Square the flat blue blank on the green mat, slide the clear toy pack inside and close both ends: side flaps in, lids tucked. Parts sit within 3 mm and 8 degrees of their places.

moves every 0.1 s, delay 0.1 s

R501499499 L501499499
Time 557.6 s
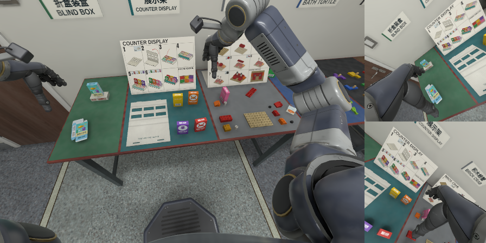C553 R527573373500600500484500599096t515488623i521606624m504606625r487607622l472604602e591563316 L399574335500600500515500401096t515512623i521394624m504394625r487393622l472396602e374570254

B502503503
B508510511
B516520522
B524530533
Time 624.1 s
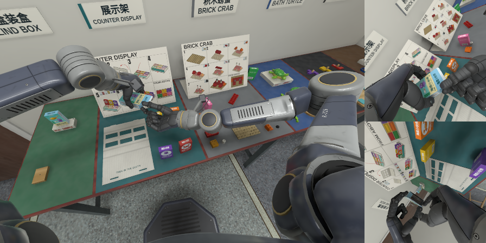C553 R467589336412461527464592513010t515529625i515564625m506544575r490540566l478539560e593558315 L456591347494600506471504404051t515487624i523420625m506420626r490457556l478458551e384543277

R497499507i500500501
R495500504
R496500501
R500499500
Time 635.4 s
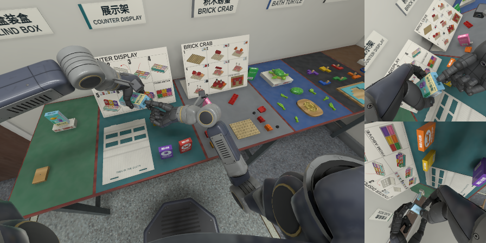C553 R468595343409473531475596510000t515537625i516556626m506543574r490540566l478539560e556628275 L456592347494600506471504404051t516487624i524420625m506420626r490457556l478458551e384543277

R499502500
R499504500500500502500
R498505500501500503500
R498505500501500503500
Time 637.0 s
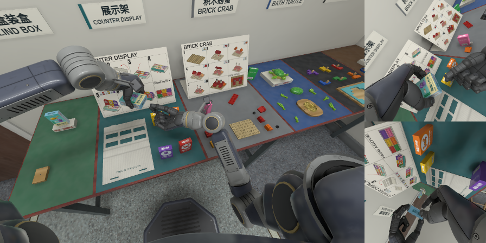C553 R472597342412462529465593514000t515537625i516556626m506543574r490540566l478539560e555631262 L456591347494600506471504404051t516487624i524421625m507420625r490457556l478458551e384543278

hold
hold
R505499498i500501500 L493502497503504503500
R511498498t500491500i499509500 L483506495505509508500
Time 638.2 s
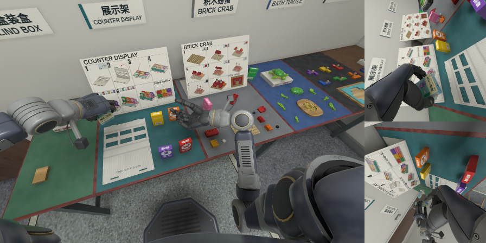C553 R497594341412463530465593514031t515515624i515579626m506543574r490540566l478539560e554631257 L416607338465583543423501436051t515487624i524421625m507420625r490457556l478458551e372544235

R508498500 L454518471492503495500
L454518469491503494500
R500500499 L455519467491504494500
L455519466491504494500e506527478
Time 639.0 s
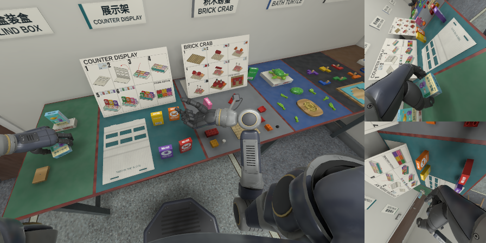C553 R499594341412463529465593514031t515515624i515579626m506543574r490540566l478539560e555631257 L375625310485596522417501444051t515487624i524421625m507420625r490457556l478458551e375564213

L456520468490503494500e496507514
L459521471491503495500e496506517
L467522477493502496500e496507519
L478524484495501498500e497510517
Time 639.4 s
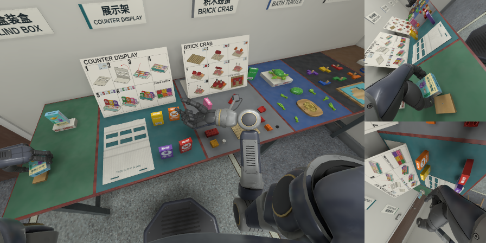C553 R499594341412463529465593514031t515515624i515579626m506543574r490540566l478539560e555631257 L356635296495599510415501447051t515487624i524421625m507420625r490457556l478458551e374568220

L489522491497501499500e499511513
L497519497e500510509
L501513499
L501506499
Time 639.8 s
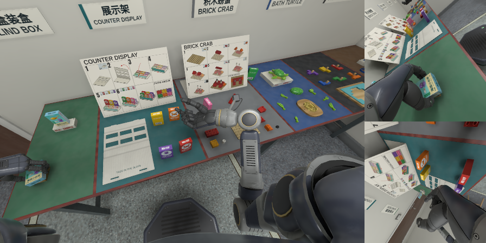C553 R499594341412463530465593514031t515515624i515579626m506543574r490540566l478539560e555631257 L352644293498600507414502448051t515487624i524421625m507420625r490457556l478458551e374572223

L501502499
hold
hold
Lt501490499i500504500m500504499
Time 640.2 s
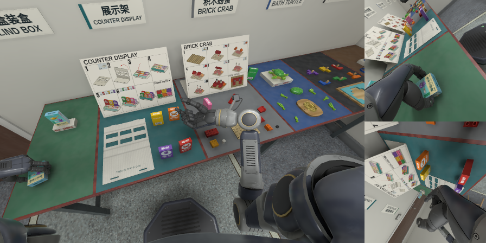C553 R499594341412463530465593514031t515515624i515579626m506543574r490540566l478539560e555631258 L351645293497600507414501448051t515487624i524421625m507420625r490457556l478458551e374572224

Lt500498500i500501500m500501500
Lt500501500i500499500m500499500
Lt500503500i500498500m500498500
Lt500503500i500496500m500496500
Lt500506500i500494500m500494500r500501501l500501501
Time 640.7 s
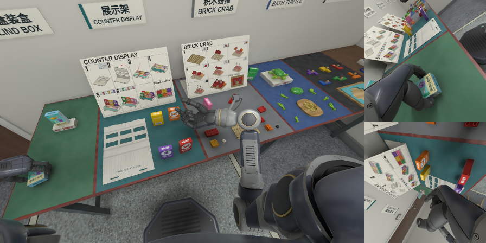C553 R499594341412463530465593514031t515515624i515579626m506543574r490540566l478539560e555631258 L352646293497600506414501448057t515490624i524418625m507418625r490457556l478458551e374572223

Lt500507500i500493500m500493500r500501502l500502504
Lt500505500r500502506l500501503
Lr500501504l501501506
Lr500501507l501501504
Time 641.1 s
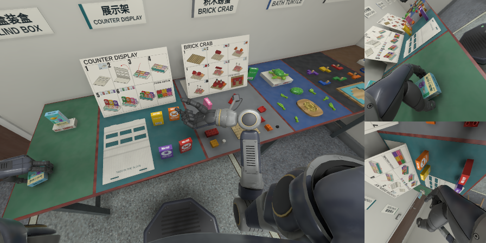C553 R499594341412463530465593514031t515515624i515579626m506543574r490540566l478539560e555631258 L352646293497600506415501448069t514496624i524411625m507411625r490459560l478460554e374572223

Lr500501505l501501504
Lr500501503l500500502
L501497500r500500502
L501493500l500500501
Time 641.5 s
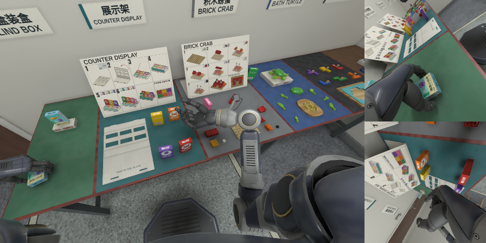C553 R499594341412463530465593514031t515515624i515579626m506543574r490540566l478539560e555631258 L352646293497600506415501448070t514496624i524411625m507411625r490460565l479461559e374572223

L501487499r500500501
L501479499
L501471499e498485496
L501467499e499481494
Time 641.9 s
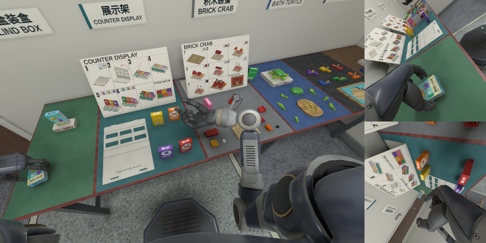C553 R499594341412463530465593514031t515515624i515579626m506543574r490540566l478539560e555631258 L352637293497600506414501448070t514496624i524411625m507411625r490460566l479461560e374568222

L501470499e499483496
L501478499
L501487499
L501494500
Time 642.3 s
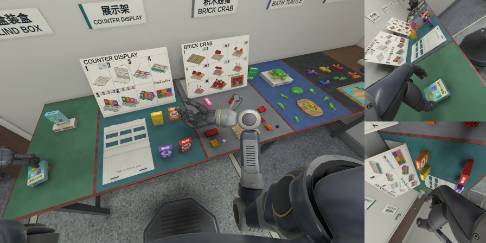C553 R499594341412463530465593514031t515515624i515579626m506543574r490540566l478539560e555631258 L351627293497600506415501448070t514496624i524411625m507411625r490460566l479461560e373563220

L501498500
hold
hold
hold
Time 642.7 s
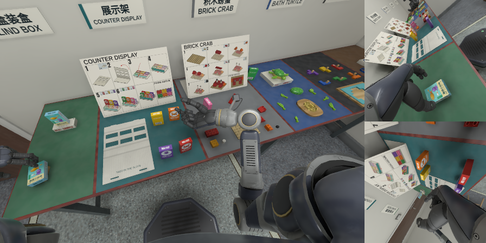C553 R499594341412463530465593514031t515515624i515579626m506543574r490540566l478539560e555631258 L352627293497600506415501448070t514496624i524411625m507411625r490460566l479461560e373562220

hold
hold
hold
hold
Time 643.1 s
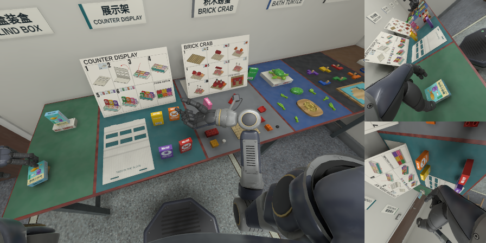C553 R499594341412463530465593514031t515515624i515579626m506543574r490540566l478539560e555631258 L352627293497600506415501448070t514496624i524411625m507411625r490460566l479461560e373562220

done
